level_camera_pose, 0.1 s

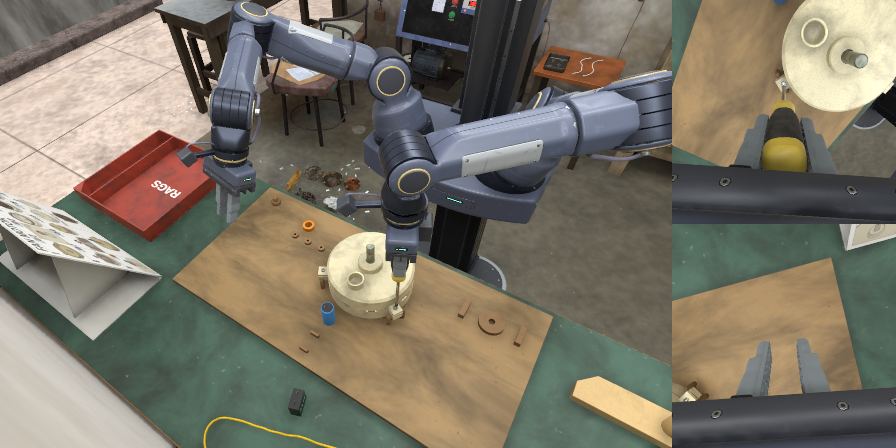R -268 627 601, -24 94 -25, -72 0 69, 24. L 72 600 439, 0 100 0, 14 0 99, 29. Base. Camera 1673, -5 75 66, 100 7 0
R433657400476594475428500569024 L518650360500600500514500599029 B500500500

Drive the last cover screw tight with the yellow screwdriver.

L518650360500600500461500592000
